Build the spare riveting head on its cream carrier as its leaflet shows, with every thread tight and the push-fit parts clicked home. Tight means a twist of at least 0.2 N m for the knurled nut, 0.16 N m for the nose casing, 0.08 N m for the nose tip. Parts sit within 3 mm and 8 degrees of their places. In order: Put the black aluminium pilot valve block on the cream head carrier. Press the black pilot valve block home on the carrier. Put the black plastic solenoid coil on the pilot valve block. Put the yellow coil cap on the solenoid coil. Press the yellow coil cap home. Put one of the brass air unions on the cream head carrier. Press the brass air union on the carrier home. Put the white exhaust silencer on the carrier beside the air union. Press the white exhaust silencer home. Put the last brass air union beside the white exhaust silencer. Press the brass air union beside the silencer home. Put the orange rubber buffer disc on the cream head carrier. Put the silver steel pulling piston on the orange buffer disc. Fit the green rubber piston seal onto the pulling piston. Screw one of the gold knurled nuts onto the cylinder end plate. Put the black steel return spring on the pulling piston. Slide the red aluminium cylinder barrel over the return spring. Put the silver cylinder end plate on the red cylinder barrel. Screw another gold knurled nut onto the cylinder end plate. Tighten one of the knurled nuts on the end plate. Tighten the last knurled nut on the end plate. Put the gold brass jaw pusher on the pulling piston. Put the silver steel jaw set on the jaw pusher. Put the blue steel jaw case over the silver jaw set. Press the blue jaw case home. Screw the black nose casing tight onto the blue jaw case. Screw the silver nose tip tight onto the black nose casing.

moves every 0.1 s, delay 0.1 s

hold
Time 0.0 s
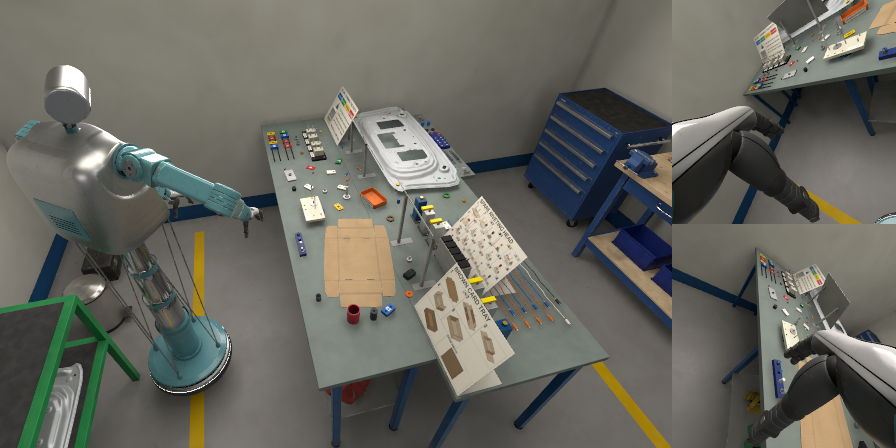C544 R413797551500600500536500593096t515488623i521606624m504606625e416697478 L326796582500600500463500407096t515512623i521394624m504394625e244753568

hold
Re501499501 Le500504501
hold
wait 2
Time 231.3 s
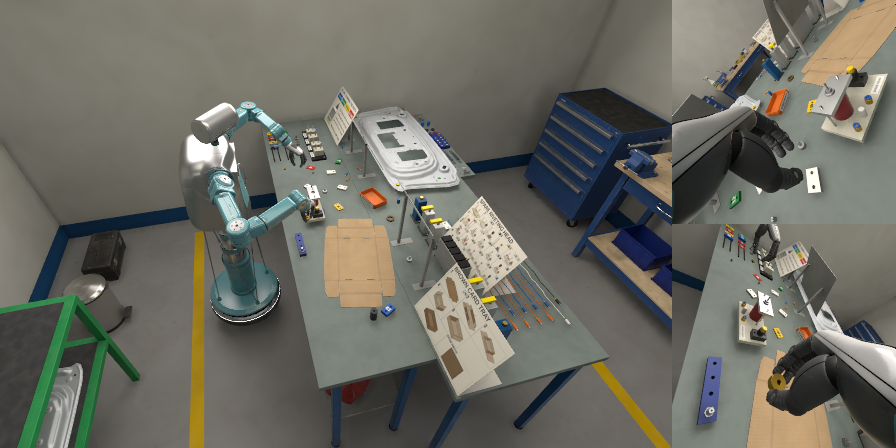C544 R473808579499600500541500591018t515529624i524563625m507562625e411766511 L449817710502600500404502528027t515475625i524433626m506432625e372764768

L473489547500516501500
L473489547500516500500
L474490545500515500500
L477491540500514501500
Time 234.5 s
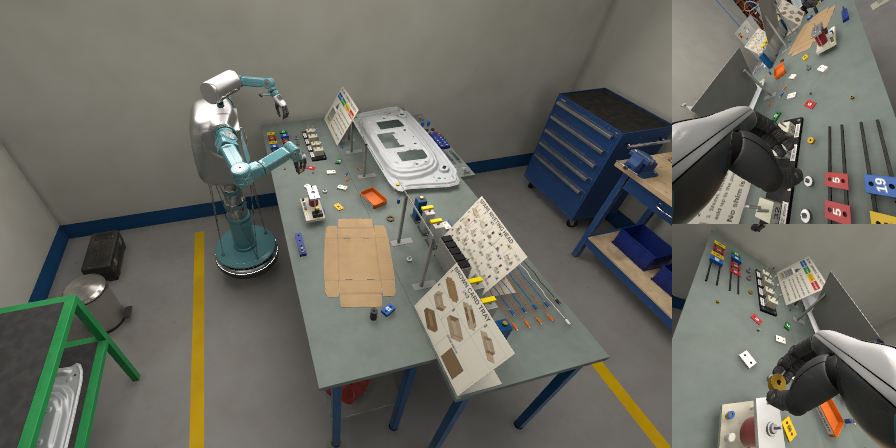C544 R458808681499600500541501591018t515529624i524563625m507562625e396766612 L416810843501600499420501561028t515475625i524432626m506432625e328763873

B503530500
B502522500
B501514500
hold
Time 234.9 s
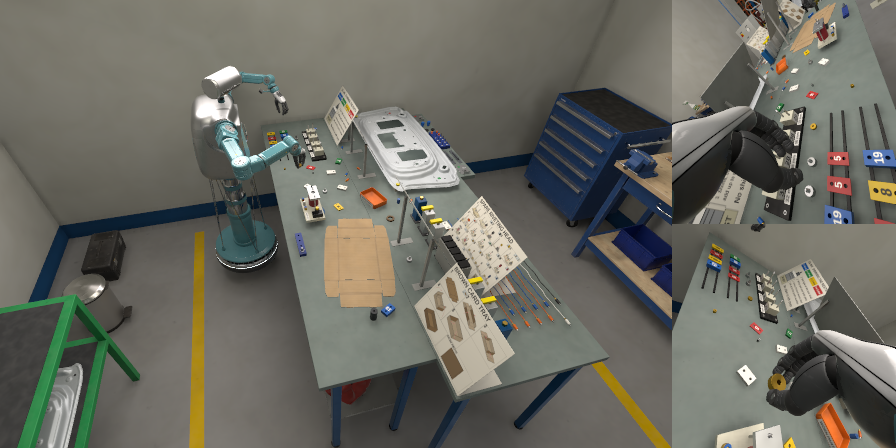C544 R456808691499600500541501591018t515529624i524563625m507562625e394766623 L414810853501600498420501561028t515475625i524432626m506432625e326763883

hold
hold
hold
hold
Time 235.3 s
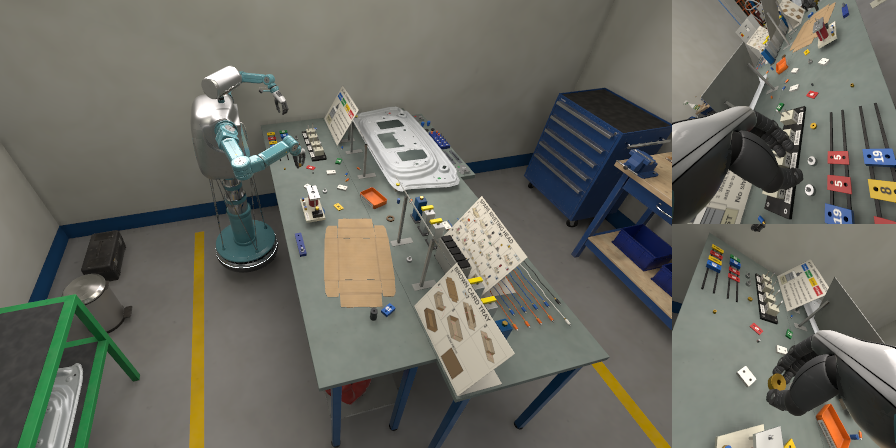C544 R456808690499600500541500591018t515529624i524563625m507562625e394766623 L414809853501600499420501561028t515475625i524432626m506432625e327763883

hold
hold
R501500499
R503502496
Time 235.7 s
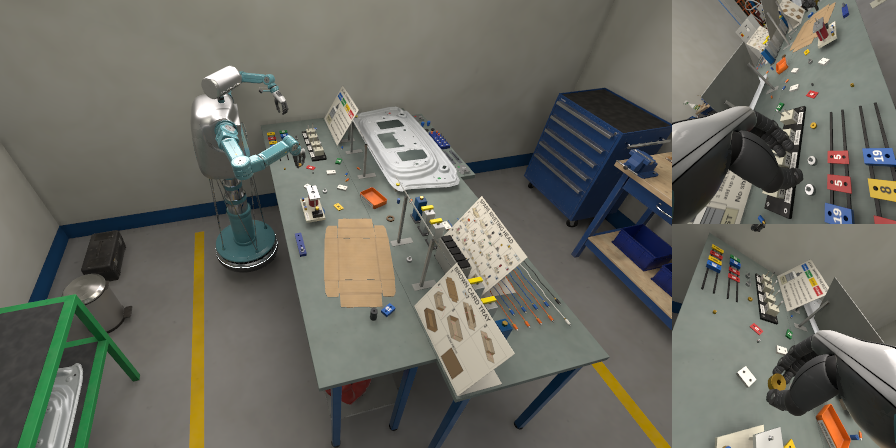C544 R456808690499600500541500591018t515529624i524563625m507562625e394766623 L414809853501600499420501561028t515475625i524432626m506432625e326763883

R506504490500501500500
R511508481500502500500
R516511473500503500500
R521515465500503500500
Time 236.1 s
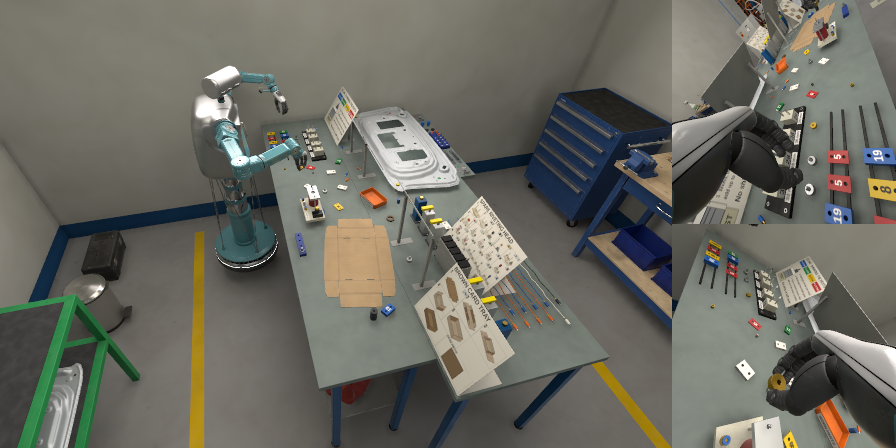C544 R461811683499600500543500590018t516529624i524563625m507562625e393766622 L414809853501600499420501561028t515475625i524432626m506432625e326763883

R524517460500504500500
R526518458500504500500t502509498
R526518458499504500500t502510498m499496499
R523520461499504499500t502511497i499495499
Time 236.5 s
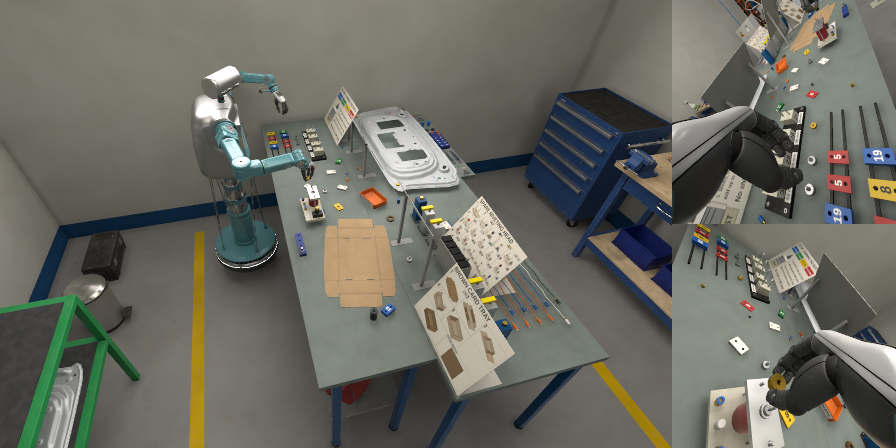C544 R471819666499600500548500588018t516530624i524563625m506562625e395769623 L414809853501600499420501561028t515475625i524432626m506432625e326763883

R519521467499503499500t501511497i499494499
R514520476499502500500
R510518484500502500500
R505514492
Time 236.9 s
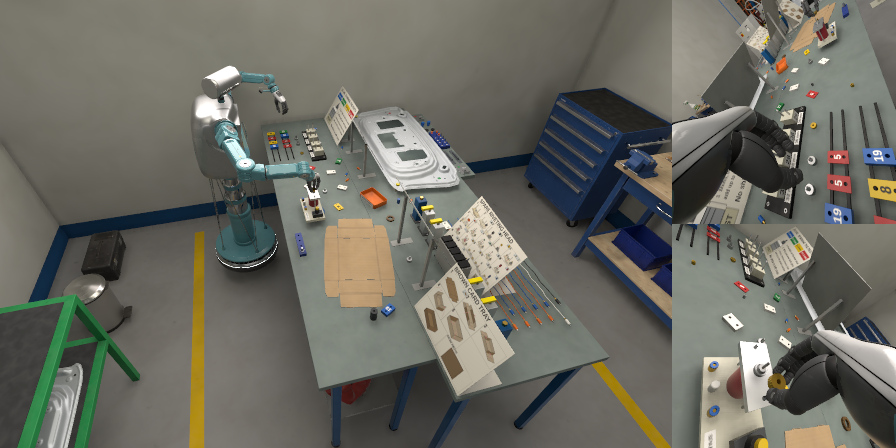C544 R478827655499600500551500586017t517530624i524564626m506562625e398773626 L414809853501600499420501561028t515475625i524432626m506432625e326763883

R502510497t499507499i499495499m500497499
R500505500
hold
Rt500506498i500496499m500498499
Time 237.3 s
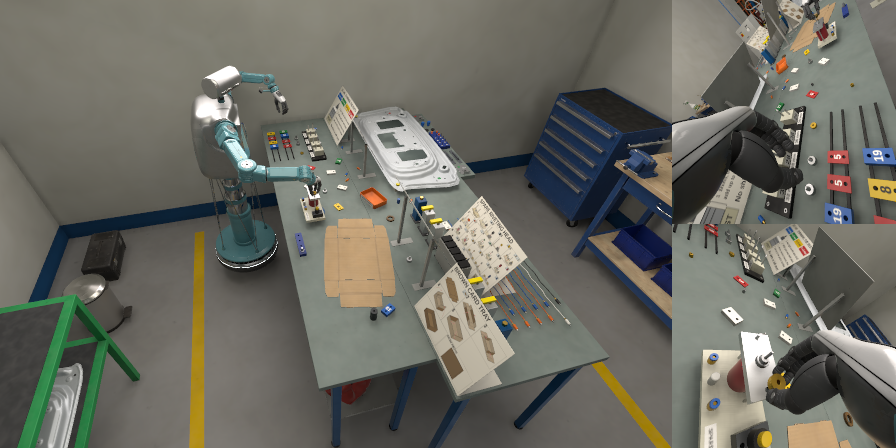C544 R478830654499600500552500586018t516530625i524563626m506562625e398774626 L414809853501600499420501561028t515475625i524432626m506432625e326763883

Rt500505499
Rt500504499i500497499m500499500
R501501499501500500500
R502503498503500499500i499497499
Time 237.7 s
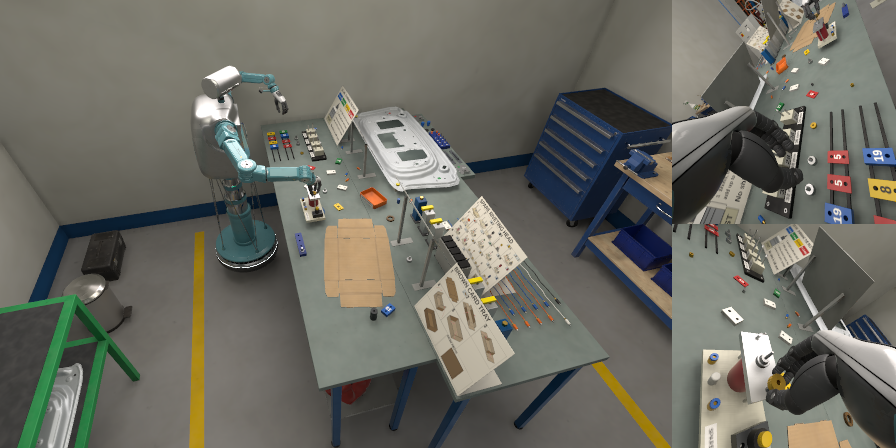C544 R478830654499600500552500585019t516529624i525563626m506562626e399774626 L414809853501600499420501561028t515475625i524432626m506432625e326763883

R501506498504500499500m500498499
R500509499
R500508500
R500505500
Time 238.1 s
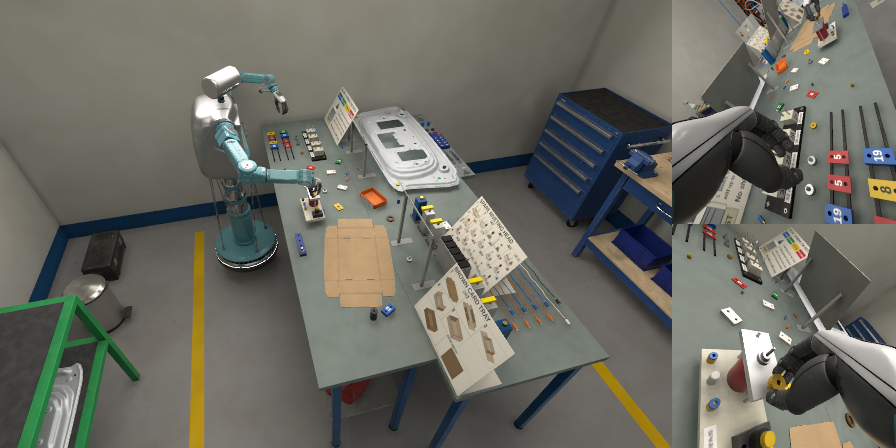C544 R478833654500600504552496585019t516529624i524563626m506562625e399775626 L414809853501600499420501561028t515475625i524432626m506432625e326763883

hold
hold
R500500500500518500500t500505499i499496499
R500500499499536500500
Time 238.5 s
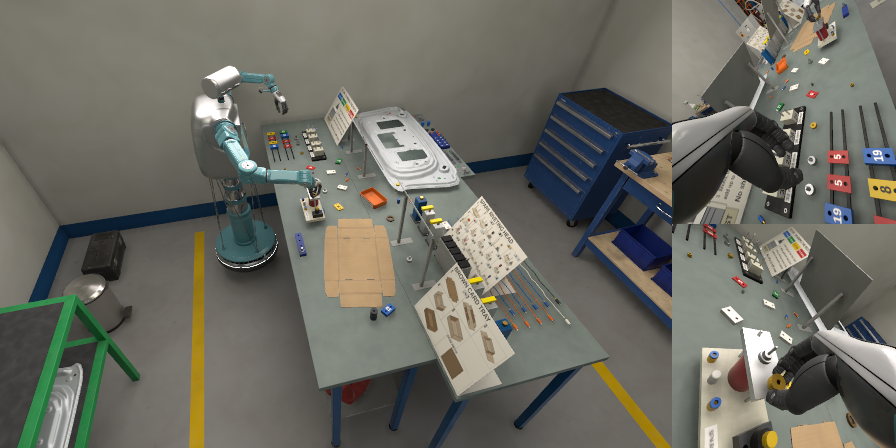C544 R478834654500600504560497580018t515529624i524563626m506562625e397774625 L414809853501600499420501561028t515475625i524432626m506432625e326763883

R499500500500541500500
R500500500500537500500t500506498m500498499
R500500500500534500500i499495498
R500500501500534500500t501508498m500497499
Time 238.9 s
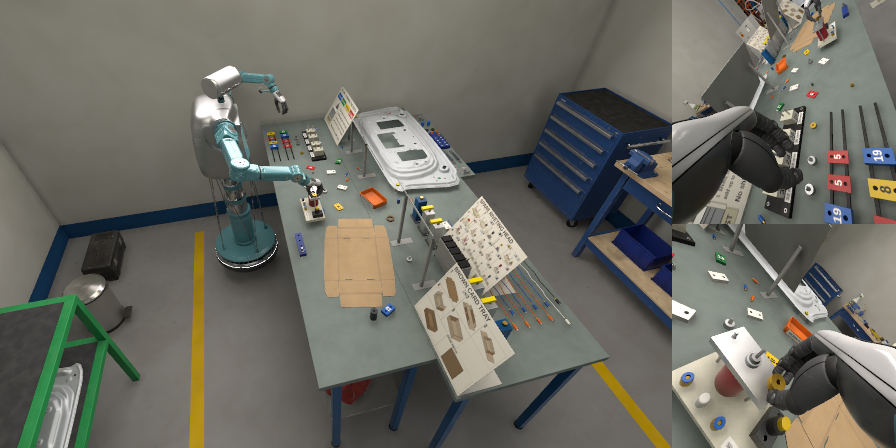C544 R478834654501600502593498538018t514529624i524563626m506562625e390768621 L414809853501600499420501561028t515475625i524432626m506432625e326763883

R500500501500535499500t502510498i499494499
R500500500500536499500t503515496i499492498m500494498
R501500500500533499500t502511497i499494498m500496498
R502500500500520499500t500502499i500498499m500499499
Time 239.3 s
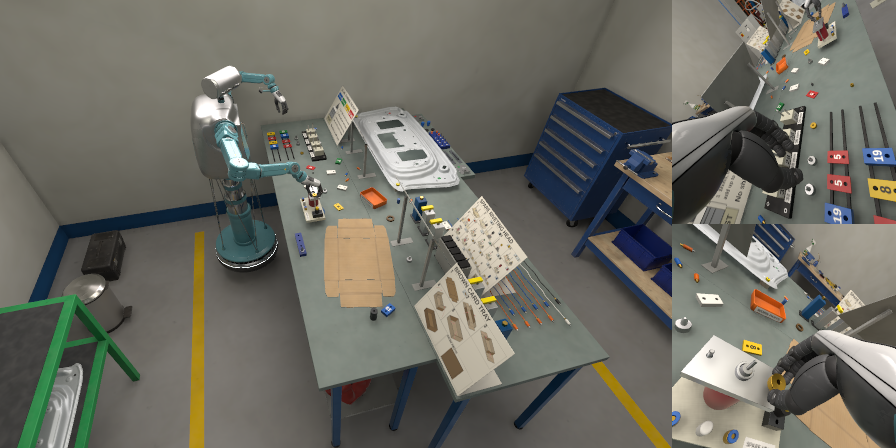C544 R478834654503600501599497490017t514530624i524562626m506561625e390768621 L414809853501600499420501561028t515475625i524432626m506432625e327763883

R502499500500508500500t500499500i500501500m500501500
R504499500t501499500i500502500m500502500
R506500500500501502500t501499500i500503500m500503500
R509500499500500502500t501499500i500504500m500504501
